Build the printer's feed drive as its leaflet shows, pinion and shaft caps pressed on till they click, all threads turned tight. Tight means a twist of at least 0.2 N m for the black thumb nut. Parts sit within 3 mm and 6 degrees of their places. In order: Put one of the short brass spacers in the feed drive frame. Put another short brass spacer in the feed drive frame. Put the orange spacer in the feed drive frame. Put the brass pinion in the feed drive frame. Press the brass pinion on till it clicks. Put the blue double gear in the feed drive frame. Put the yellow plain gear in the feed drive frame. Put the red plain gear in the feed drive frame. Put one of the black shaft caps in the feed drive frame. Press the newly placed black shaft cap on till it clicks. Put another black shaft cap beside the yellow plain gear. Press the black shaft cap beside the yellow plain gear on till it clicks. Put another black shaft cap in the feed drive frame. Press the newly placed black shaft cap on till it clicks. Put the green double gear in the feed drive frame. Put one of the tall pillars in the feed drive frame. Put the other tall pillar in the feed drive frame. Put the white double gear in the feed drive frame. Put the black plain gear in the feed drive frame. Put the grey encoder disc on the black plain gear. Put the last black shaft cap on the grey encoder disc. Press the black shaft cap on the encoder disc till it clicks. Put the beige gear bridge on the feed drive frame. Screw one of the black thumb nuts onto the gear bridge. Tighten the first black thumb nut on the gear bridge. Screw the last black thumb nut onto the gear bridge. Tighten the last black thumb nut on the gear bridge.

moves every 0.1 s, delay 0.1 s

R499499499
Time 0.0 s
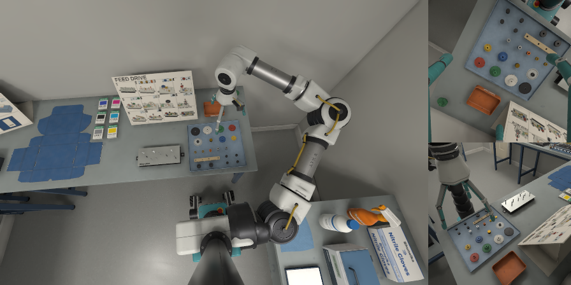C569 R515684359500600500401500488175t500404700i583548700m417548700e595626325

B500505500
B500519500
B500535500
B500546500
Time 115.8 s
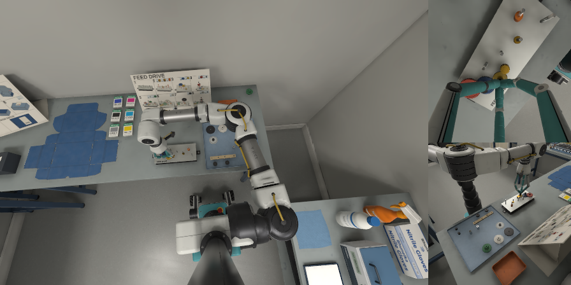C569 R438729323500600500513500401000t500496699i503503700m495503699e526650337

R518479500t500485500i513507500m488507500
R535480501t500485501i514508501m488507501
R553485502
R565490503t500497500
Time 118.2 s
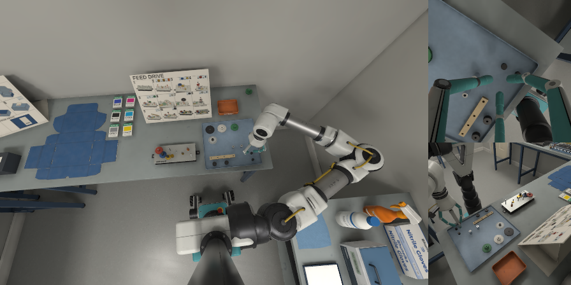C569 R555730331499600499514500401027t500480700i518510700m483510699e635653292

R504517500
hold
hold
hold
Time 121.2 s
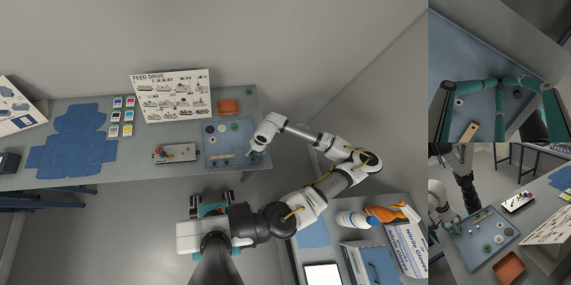C569 R557743331500600500514500401010t500489699i510506699m489506699e635656291

R493461499
R482453500
R467451500
R452458500e473484541
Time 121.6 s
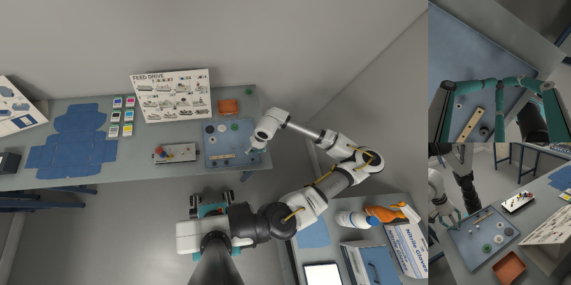C569 R552730332500600501513501401010t500489699i510506699m489506699e633653295

R441469499
R434480500
R430490499
R429495500i491494496m511496496
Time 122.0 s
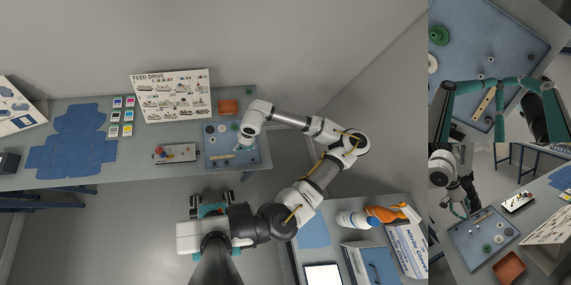C569 R533721331500600500514500401010t500489699i510506699m489506699e618648313

R428498499e441496548
R428499499e439495543
R429499499
R429499499i490494496m509494496
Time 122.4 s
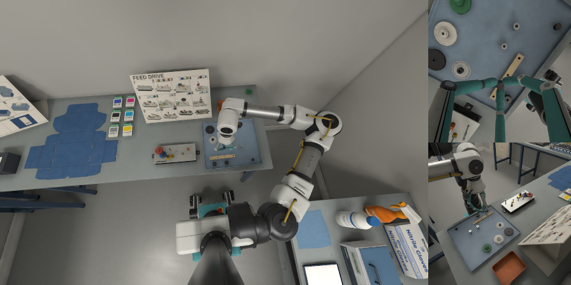C569 R510721332501600500514500401010t500489699i511505699m490507699e598647329

R429499500
R428499499
R428499499
R429499499
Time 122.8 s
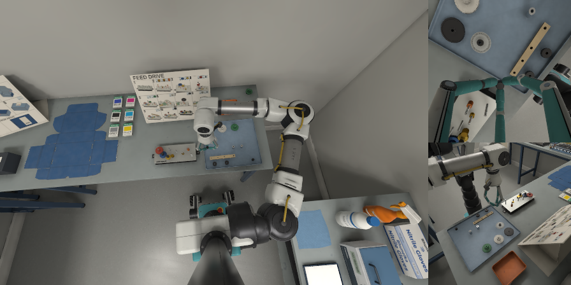C569 R487721332501600500513500401010t500489699i511505699m490507699e575646338

R429499499i489495496m509493496e435500511
R429499500e435500507
R429499500e434500503
R429500500e432499498
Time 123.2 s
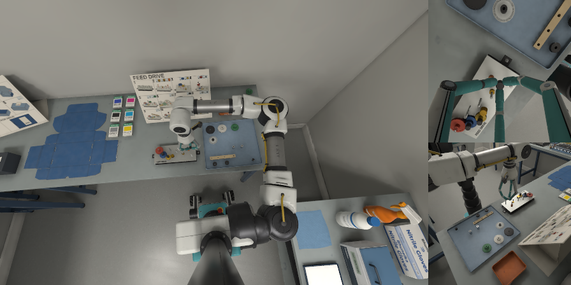C569 R464721332501600500513500401010t500489699i510506699m490506699e552646340

R429500499e433500494
R429500499
R429502499
R433504500
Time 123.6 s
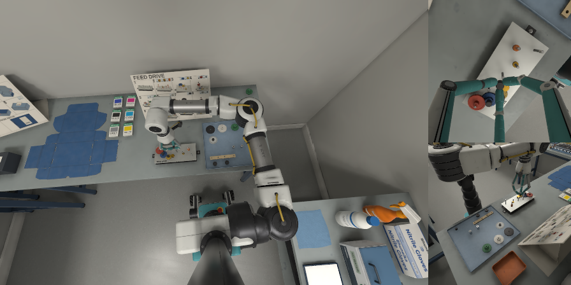C569 R442722333501600500514500401010t500489699i510506699m489506699e530647338

R440507500i490494496m510495496
R454511500
R471514499
R486513499
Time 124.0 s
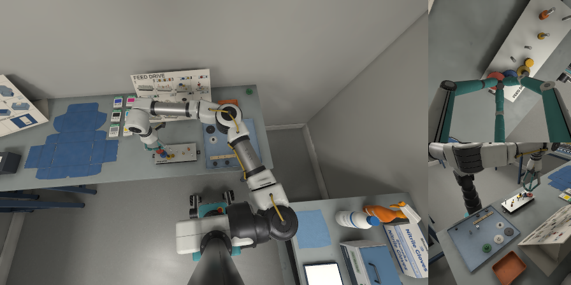C569 R426725333501600500513500401010t500489699i510506699m490506699e515649333

R495509499
hold
hold
R500499499
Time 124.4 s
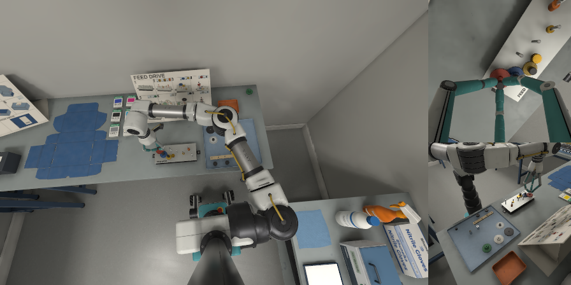C569 R424728333500600500514500401010t500489699i510506699m490506699e513650333

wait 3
R500500499
R500502499
R500504499
R500506499
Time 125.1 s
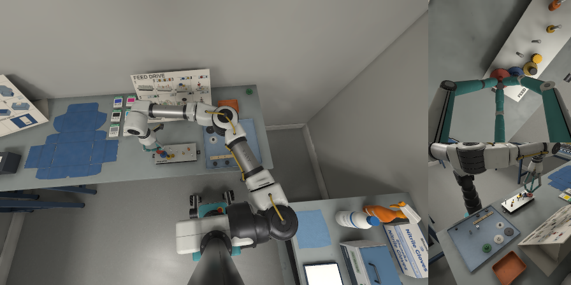C569 R424728333500600500514500401010t500489699i510506699m490506699e513651333

R499506499
R499506499
R500506499
R500506499
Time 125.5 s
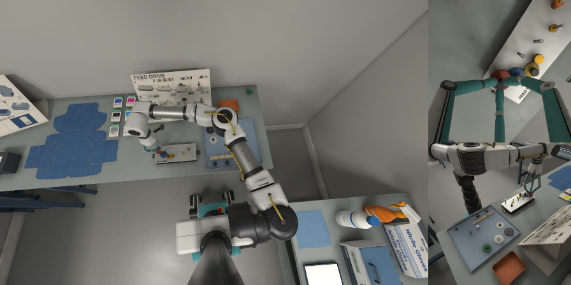C569 R424730333500600500514500401010t500489699i511506699m490506699e513652333

R500506499
hold
hold
Rt500505498i493495497m508496497
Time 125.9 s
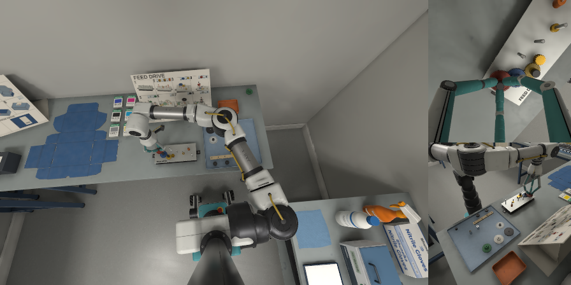C569 R424732333500600500514500401010t500489699i510506699m490506699e513653333

R500500499t500502499i498498499m503499499
R500499499t500499500i501500500m499500500
R500497499t500499500i501501500m499501500
R500493499t500498500i501501500m499501500
R499490499t500497500i502501500m498501500
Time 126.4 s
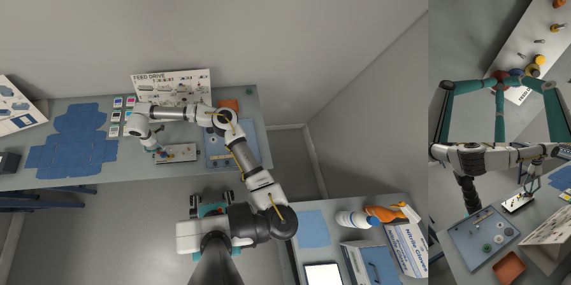C569 R424731333500600500514500401014t500488699i512507699m488508699e513652333

R499487498t500494500i504502500m496502500
R500488498
R500491499
Rt500498501
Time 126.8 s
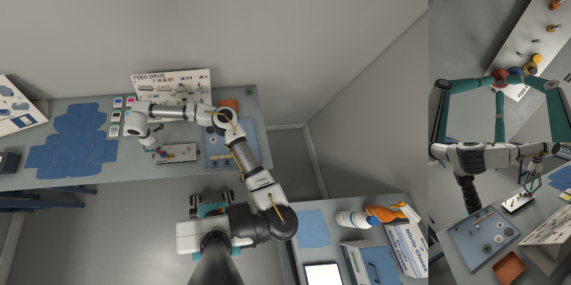C569 R424728333500600500514500401024t500482699i516509699m484510699e513650333

hold
Rm499500500
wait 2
Rt500506500i497498501m503498501
hold
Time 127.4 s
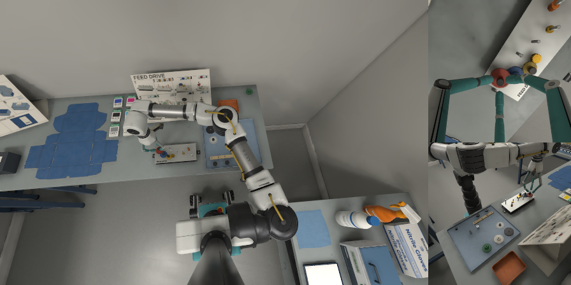C569 R424727333500600500514500401024t500482700i516509699m484509699e513650333

Rt500506500i496498500m504498500
Rt500506500i495497500m505497500
Rt500506500i495497500m505497500
Rt500506500i495497500m505497500
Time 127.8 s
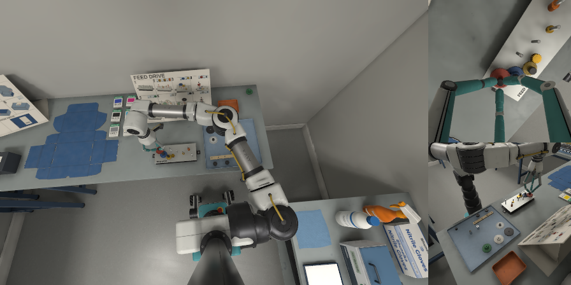C569 R424727333500600500514500401008t500491700i510505700m490506700e513650333

Rt500506500i495497500m505497500
Rt500505500i495497500m505497500
R500500499i495497500m505497500
R500502499t500505498i494497498m506497498
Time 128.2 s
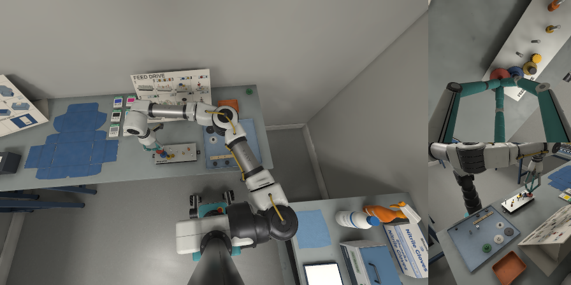C569 R424727333500600500514500401000t500495700i506503701m494504701e513650333

R500504499t500507498i493496497m507496497
R500506499t500506498
R500507499t500506498i493495497
R500509499m507496497
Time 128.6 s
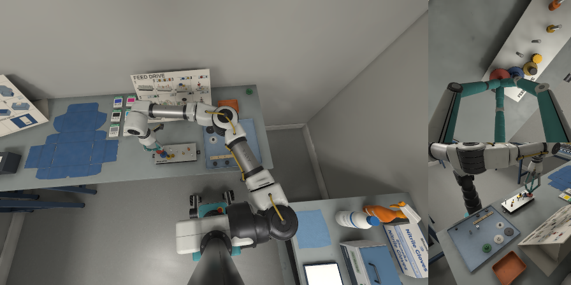C569 R424728333500600500514500401000t500496700i505503700m495503700e513651333

R500511500t500510496i489494495m510494495
R500514500
R500516500m510494496
R500518499i490494497
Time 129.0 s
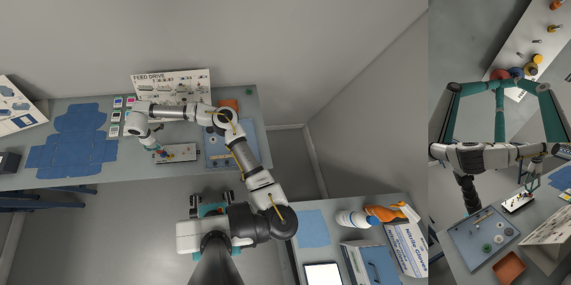C569 R423729334499600501513501401000t500496700i504503699m495503699e513651334

R499518499
hold
R499515499
R500509499
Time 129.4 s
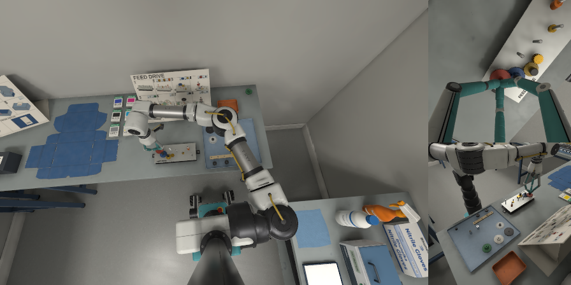C569 R423729335499600501513501401000t500496699i504503698m495503698e511652334

R500503499
R500497498
R500494498
Rt500509497
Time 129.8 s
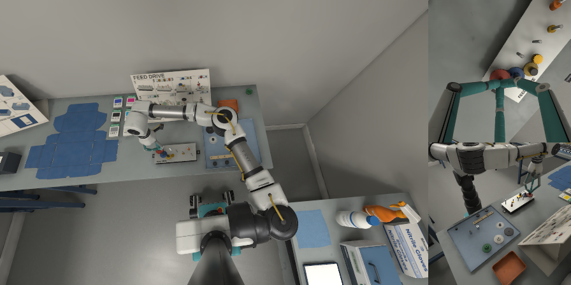C569 R424728333500600500514500401000t500496700i505504700m495504699e513651333

Rt500510496i488492495m512493495
Rt500511496i487491494m513492494
Rt500512496i486491494m514491494
Rt500513495i484490493m516490493
R500498499
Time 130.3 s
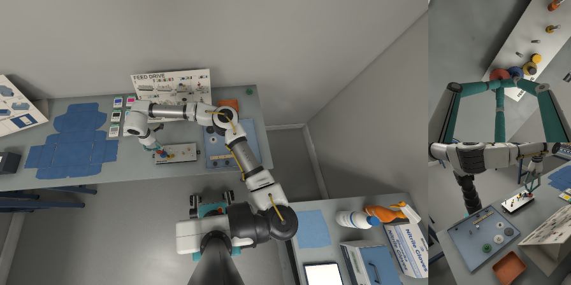C569 R424727333500600500514500401000t500497700i504504700m495504699e514650333

R503492500t500506496i491494495m509494495
R508486502t500492499i504501498m496501498
R522484507500501500500t500483500i513506500m487507500
R537486512499503500500t500484501i513508501m487508501
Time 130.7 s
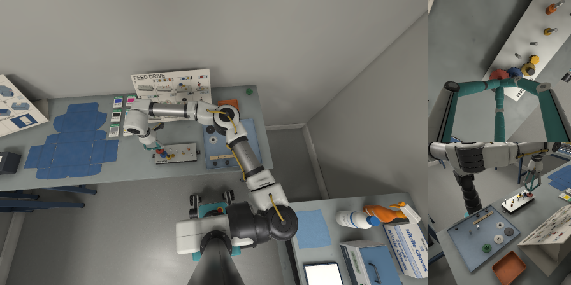C569 R427724334500600501513501401009t500488699i509505698m491505698e516648334

R551490518499505500500i510506501
R560493521500506500500
R564496523500507500500
R566497523500507499500
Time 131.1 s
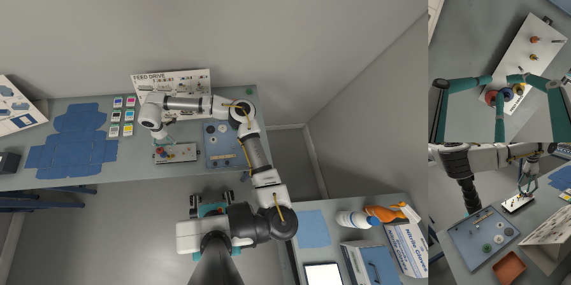C569 R444722341499600500507500400030t500478700i518511699m482511699e534647339

R566499523500508499500
R566499523500508499500
R566499522500509499500
R566499522499509499500
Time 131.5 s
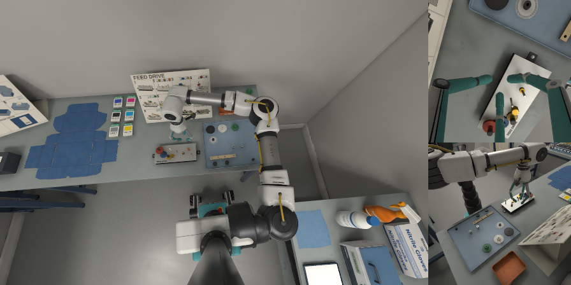C569 R466721349500600501498501400030t500478700i519511699m482511699e555647341

R565499522499510499500
R565500523500510500500
R565499523500509500500
R565499523500509500500
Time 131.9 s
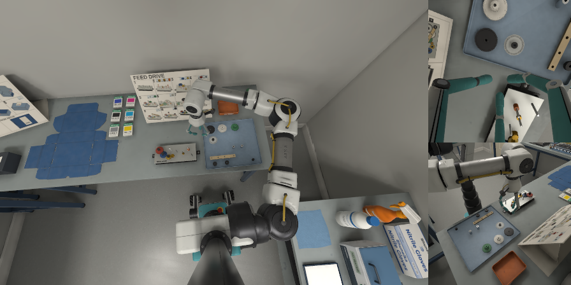C569 R487722356499600500487500401030t500478700i519511699m482511699e575647338

R565499523500509499500
R565500523500509499500
R565500523500508499500
R565502523500508499500
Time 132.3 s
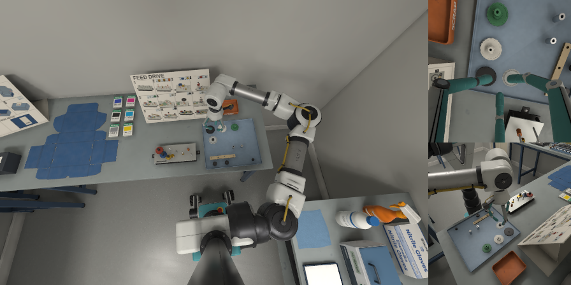C569 R508722364499600500477500403030t500478700i519511699m482511699e592648332

R564509522500507499500e542504478
R560517521500507499500e538507478
R550526517e531511481
R537531513500503500500e520514487
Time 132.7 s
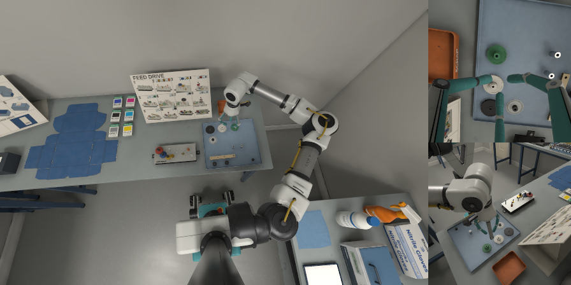C569 R528726371500600500470500405030t500478700i519511699m482511699e604650325

R522531507
R511526504
R503515501
R500507499
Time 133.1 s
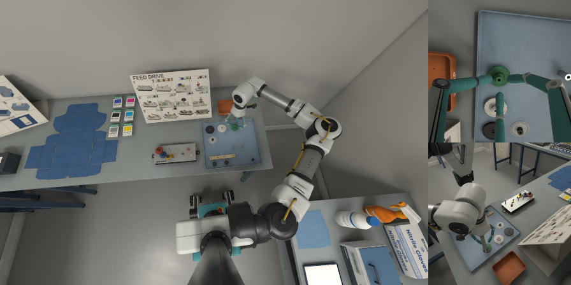C569 R534736374500600499469499405030t500478700i519511699m482511699e607654323

hold
hold
hold
R499503499
R499508499
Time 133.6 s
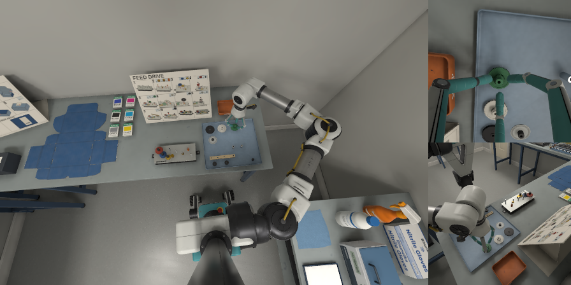C569 R534736374500600500469500405030t500478700i519511699m482511699e607654323

R499513499
R500515499
R500513499
R499510499
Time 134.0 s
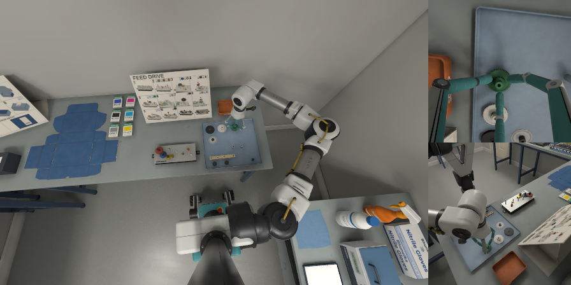C569 R534741374500600499469499405030t500478700i519511699m482511699e606656323

R499506499501501500500
hold
hold
hold
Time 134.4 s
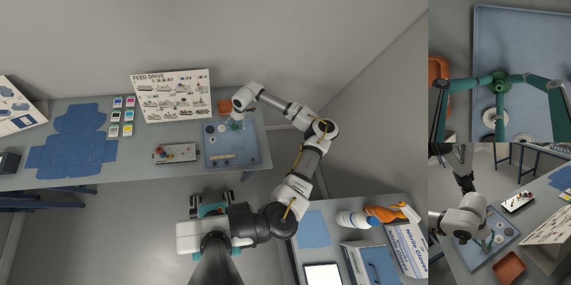C569 R534742374500600500468500405029t500479699i518511699m482511699e606657323

Rt500503500i498499500m501498500
Rt500505500i497498500m503497500
hold
Rt500505500i497498500m504498500
Rt500504500i497498500m504498500
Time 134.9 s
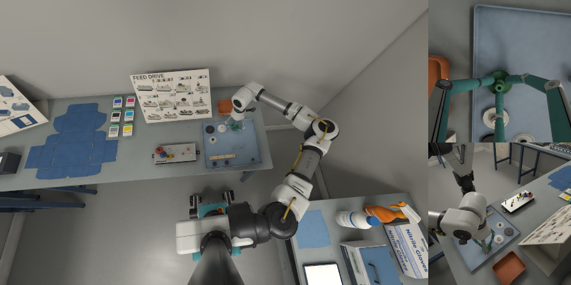C569 R534742374500600500468500405021t500484699i515509699m485508699e607657323

Rt500500501m499501500
Rt500499500i497498500
Rt500504499i497498499m504497499
Rt500508497i492496497m511494497
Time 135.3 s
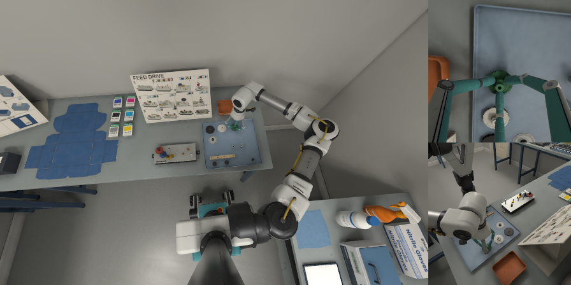C569 R534742374500600500468500405019t500485699i514508699m485509699e607657323

Rt500512496i488493496m515491495
R499499499
R499492498i488493496
R499483498
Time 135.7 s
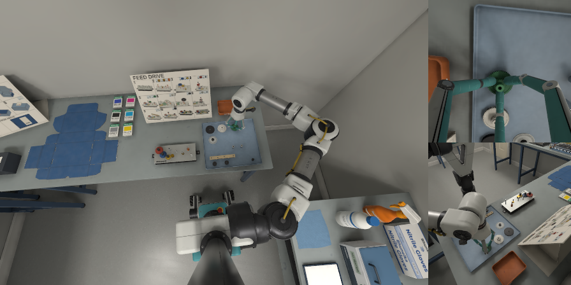C569 R534742374500600500468500405016t500486699i513508699m487508699e607657323

R496468497
R491457495
R480451490
R468452484
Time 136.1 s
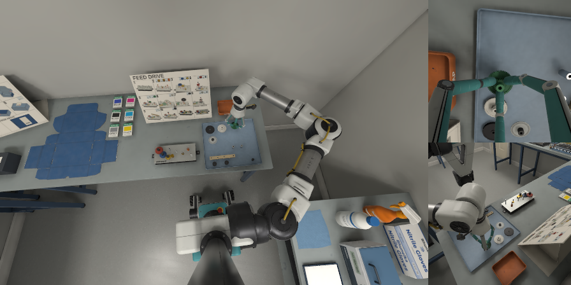C569 R532731373500600501468500405016t500486699i513508699m487508699e606652323

R455461477e478483514
R446472473e469484518
R441483470
R439491469
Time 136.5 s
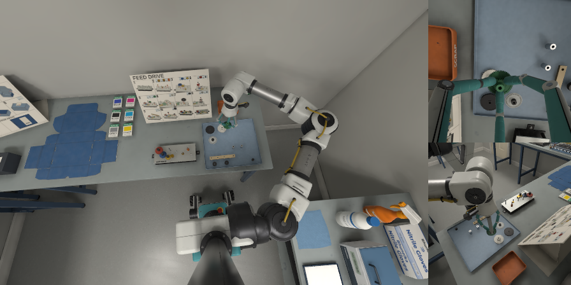C569 R516720365500600500468500405016t500486699i513508699m487508699e597646329

R438496468
R437498468
R437499469
R437499469
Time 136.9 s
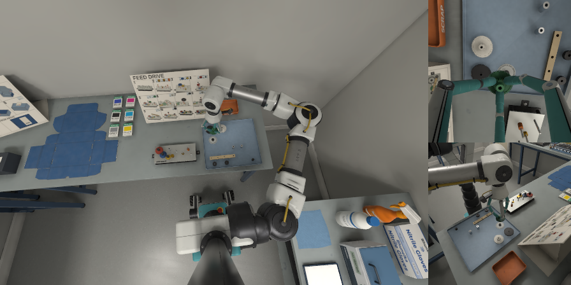C569 R496720355500600500468500405016t500486699i513508699m487508699e582646335

R438499469
R438499468
R438500468
R438500468
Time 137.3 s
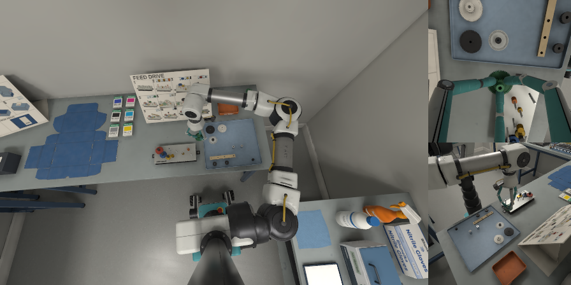C569 R476720345500600500468500405016t500486699i513508699m487508699e565646340

R438501469e441499504
R439502469e443500501
R445505472e445500498
R453508476
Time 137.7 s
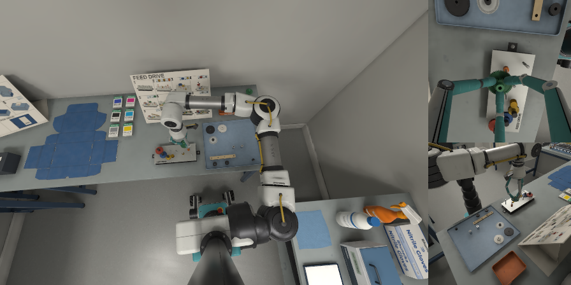C569 R457720335500600500468500405016t500486699i513508699m487508699e545645340

R467512483
R481514490
R492511495
Rt500509497i488493495m512491495
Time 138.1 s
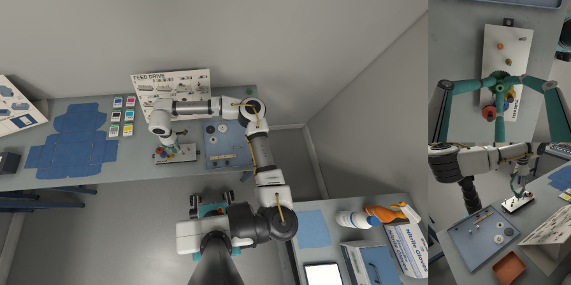C569 R449725332500600500468500405016t500486699i513508699m487508699e538647340

R499501498
hold
hold
R499500499
R499502499
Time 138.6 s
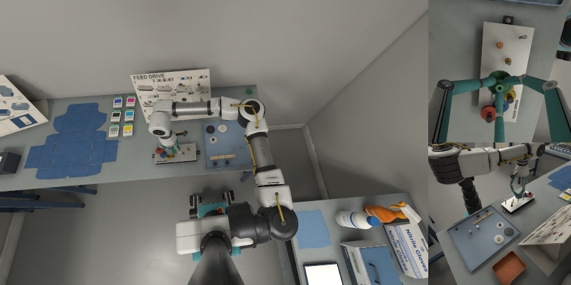C569 R449725331500600500468500405016t500486699i512508698m487507699e538648340

R499505499
R499506498
R499506498
R499506499
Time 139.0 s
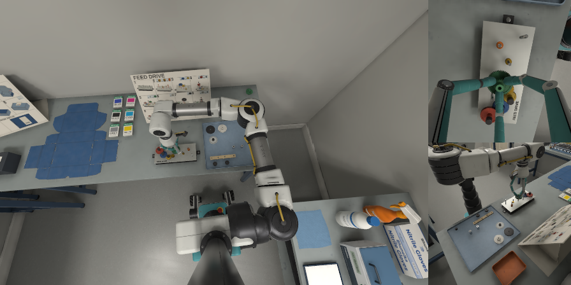C569 R449727331500600500468500405016t500486699i512508698m487507699e537649340

R499506499
R499506499
R499506499
R499506499
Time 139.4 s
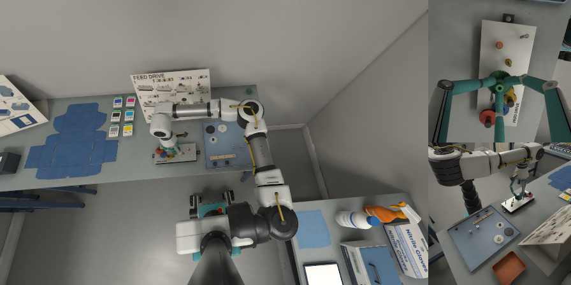C569 R449729331500600500468500405016t500486699i513508698m487507699e537650340

R499506499
R499506499
R499506499
R499506499
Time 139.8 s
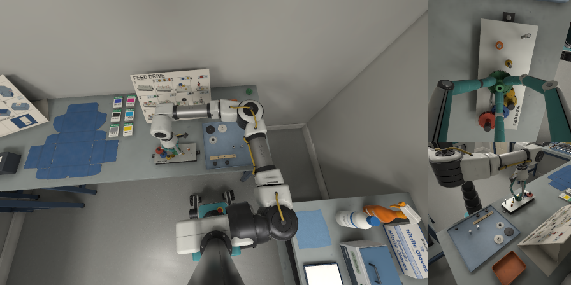C569 R449732331500600500468500405016t500486699i513508698m487507699e537651340

R499506500
R499506500
R499507499
R499507499
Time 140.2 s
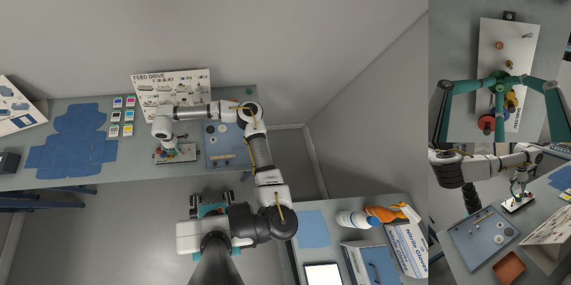C569 R449734331500600500468500405016t500486699i513508698m487507699e537652340

R499507499
R499506499
R499505499
hold
